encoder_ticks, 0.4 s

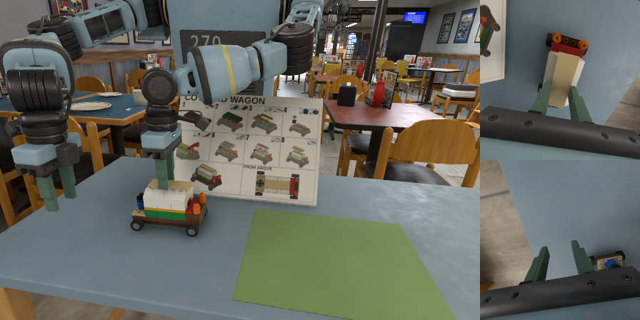R joints 84 29 -85 61 -104 76 -54, 583 -250 114, 1 -1 -100, -100 5 -1, 40. L joints 86 -5 -96 61 -106 77 -23, 477 -74 114, 1 0 -100, 100 -3 1, 31. Torso joints 486. Base. Camera 1044 137 401, -92 -7 -37, -9 100 2
3006,2374,1077,2739,864,2917,1430,40,3023,1992,960,2744,842,2928,1787,31,486,0,0,2048

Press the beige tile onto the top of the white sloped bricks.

3006,2373,1077,2738,864,2917,1430,40,3019,1990,958,2738,840,2924,1783,0,486,0,0,2048
